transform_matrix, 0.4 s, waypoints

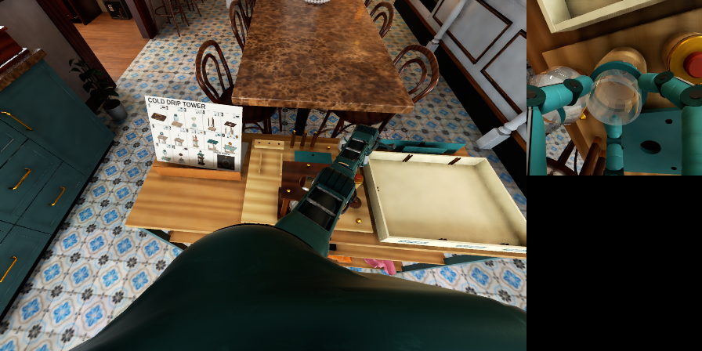R 523 -502 108, 15 -13 -98, -47 86 -19, 53, tips 0 -34 151, 32 19 153, -29 17 152. Base. Head -11 59. Camera 97 -13 780, 51 -10 -85, -19 -98 0
matrix: -0.868 -0.472 0.154 0.523 -0.491 0.861 -0.133 -0.502 -0.070 -0.191 -0.979 0.108; gripper: 0.053; thumb: 0.000 -0.034 0.151; index: 0.032 0.019 0.153; middle: -0.029 0.017 0.152
base: 0.000 0.000 0.000
head: -0.191 1.024

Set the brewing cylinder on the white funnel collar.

matrix: -0.868 -0.471 0.161 0.525 -0.492 0.860 -0.134 -0.502 -0.075 -0.195 -0.978 0.121; gripper: 0.039; thumb: 0.000 -0.007 0.140; index: -0.006 -0.003 0.131; middle: 0.004 -0.003 0.132
